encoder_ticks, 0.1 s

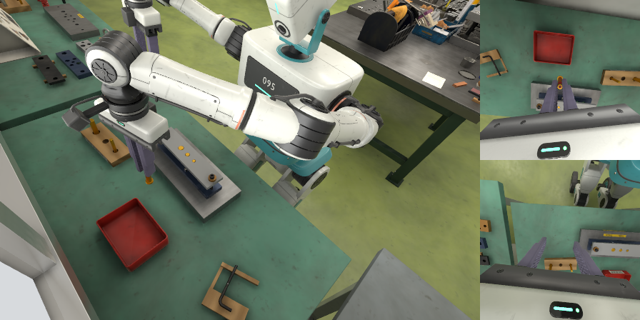R joints 125 62 -88 109 -61 115 -126, 355 -299 218, -1 0 -100, 1 100 0, 70. L joints 115 4 -96 53 -66 101 70, 533 25 184, -1 -1 -100, 34 -94 1, 12. Torso joints 222. Base. Camera 631 392 647, -48 -44 -76, -77 63 12
3470,2751,1051,3284,1350,3359,619,70,3356,2088,952,2646,1291,3198,2845,12,222,0,0,2048

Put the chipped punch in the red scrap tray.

3470,2751,1051,3284,1350,3359,619,70,3331,2102,934,2565,1262,3203,2746,0,222,0,0,2048
